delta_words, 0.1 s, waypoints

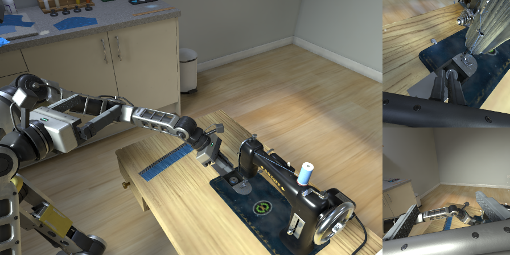R -199 342 493, 52 7 85, 85 -12 -51, 110. L 132 742 701, 72 66 -22, -29 0 -96, 8. Camera 1537, 0 63 78, 100 0 0

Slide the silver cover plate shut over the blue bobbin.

L left 30 away 50 tipaway 1 tipleft 4 close 8
